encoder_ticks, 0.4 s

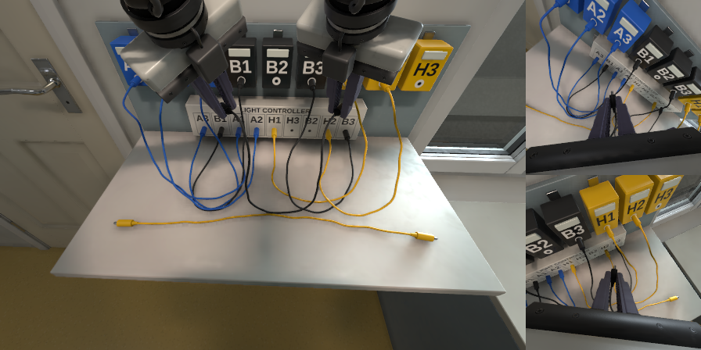R joints 126 22 -105 97 -86 88 -75, 525 -110 196, 45 -19 -88, -52 -85 -9, 12. L joints 127 34 -100 112 -88 77 -56, 496 93 207, 53 -8 -85, 59 -68 43, 12. Torso joints 318. Base. Camera 150 5 407, 69 4 -73, 6 -100 0
3479,2295,857,3155,1068,3051,1189,12,3491,2435,905,3323,1046,2925,1415,12,318,0,0,2048

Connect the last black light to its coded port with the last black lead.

3386,2332,836,3161,967,2908,1034,0,3414,2436,937,3241,1008,2793,1191,0,318,0,0,2048
